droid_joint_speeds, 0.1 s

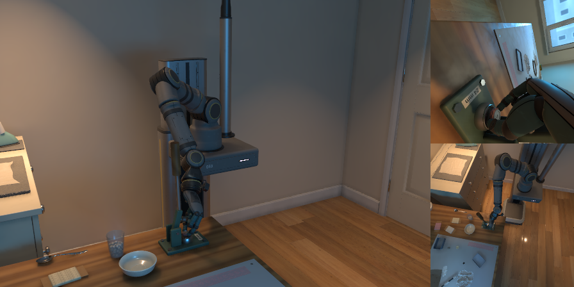R joints -109 -55 -137 110 39 -26 -108, 480 -276 44, -1 -44 -90, 100 -1 0, 9, tips 14 25 104, 13 55 105, 6 38 52. Torso joints 534. Camera 1476 -709 636, -85 45 -28, 47 88 0

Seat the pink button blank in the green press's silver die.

[0.01, -0.01, 0.01, 0.00, 0.01, -0.01, -0.02, 1.00, 0.000, 0.000, 0.000, 0.000, 0.000, 0.000, 0.000, 0.000, 0.000, 0.000]
